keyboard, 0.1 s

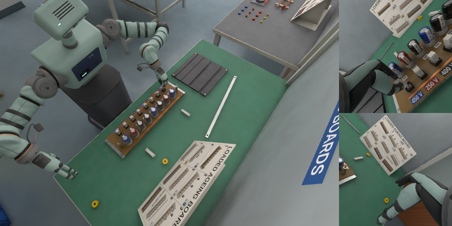R -404 602 98, 0 100 0, 84 0 -55, 81, tips 13 -10 103, 18 89 104, 3 90 105. L -62 753 580, 0 100 0, -76 0 64, 2, tips 13 -28 104, 14 -48 105, 6 -37 54. Base. Camera 832, -3 89 46, 100 3 0

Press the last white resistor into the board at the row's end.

L> f4 s1 x2
